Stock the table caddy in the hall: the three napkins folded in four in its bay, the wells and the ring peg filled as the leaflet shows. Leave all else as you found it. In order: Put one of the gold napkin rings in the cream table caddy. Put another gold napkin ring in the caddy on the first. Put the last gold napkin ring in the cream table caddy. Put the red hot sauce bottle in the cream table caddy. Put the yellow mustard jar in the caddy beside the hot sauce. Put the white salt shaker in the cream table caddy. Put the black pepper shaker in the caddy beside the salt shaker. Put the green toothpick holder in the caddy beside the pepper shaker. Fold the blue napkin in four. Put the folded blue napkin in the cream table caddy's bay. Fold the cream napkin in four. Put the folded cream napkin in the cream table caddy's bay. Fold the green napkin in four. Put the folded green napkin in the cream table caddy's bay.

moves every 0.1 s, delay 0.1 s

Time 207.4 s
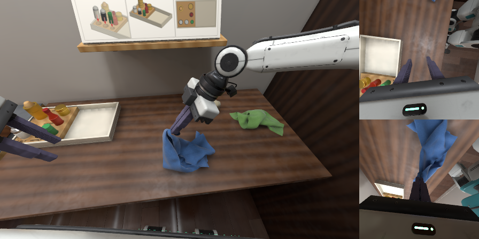C549 R493590312450587494519504402002e592511285 L406587295524597510537501407050e362527219 E503549

R476522495 L492501498498500503500
R476521496 L494501499499500503497
R475520495 L495501499
R473519494 L496500499499500501496
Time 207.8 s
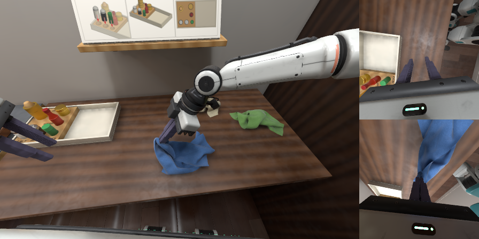C549 R481602310450587494519504402002e578515291 L403587294519598508537500407041e362527219 E503549

R473518494 L496500500499500501500
R473518495 L497500500500500502500
R473518494e470506505 L497500499
R473517494 L497500499500500501500
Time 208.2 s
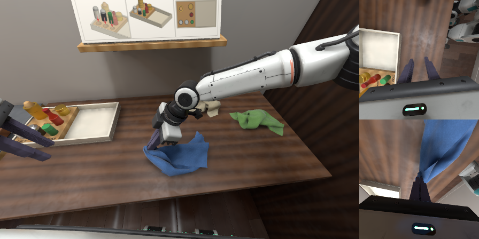C549 R470609308450587494519504402002e569518294 L402587294517598507537500407037e362527220 E503549

R474515495
R476514495
R482510496 L500500500
R488506497
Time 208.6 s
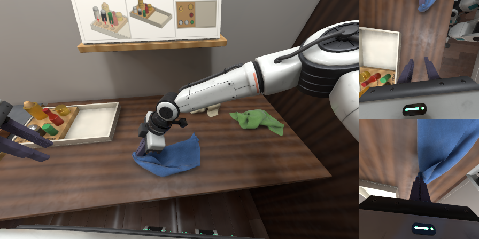C549 R458617305450587494519504402002e555522295 L401588294516598507537500407037e362527219 E503549

R494502499
hold
hold
hold
hold
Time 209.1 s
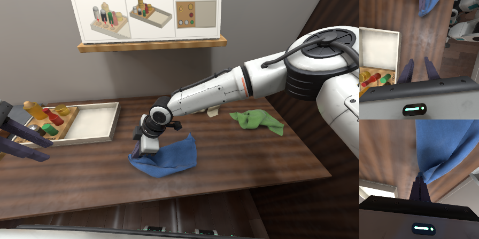C549 R456618305450586494519504402002e554523295 L401588294516598507537500407037e362527219 E503549

hold
hold
R500500500500500500534
hold
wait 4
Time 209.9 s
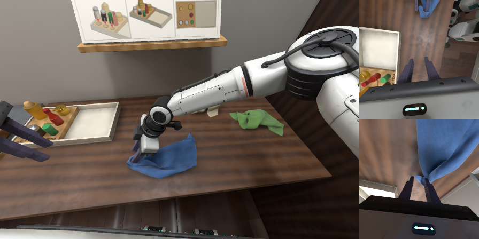C549 R456618305450586494519504402036e554523295 L401588294516598507537500407037e362527219 E503549

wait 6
R502494501
R504487501
R506478501
R510473502500500499500 L502500500
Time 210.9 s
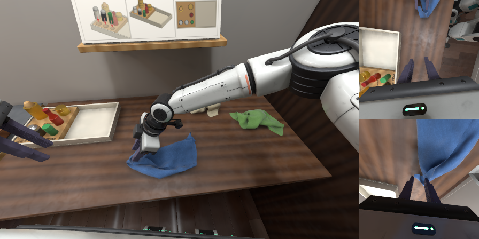C549 R456615305450586494519505402036e555521295 L401588294516598507537500407037e362527219 E503549

R518473506501499496500 L507501501500501500500
R525478509501498494500e513481495 L512502501500501499500
R532486513501498492500 L518504502500501499500
R539493516501498489500 L523505503500502498500
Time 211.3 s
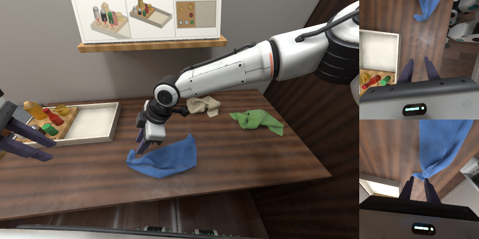C549 R464604307454589495520505402036e561513293 L404588294517598507536500407037e362527221 E503549

R542497517501498488500 L525505503500502498500
R542498517502498488500 L525505503500502498500
R542497517502498488500e508488495 L525505503500502498500
R542497518502499488500e506487495 L525505503500502498500
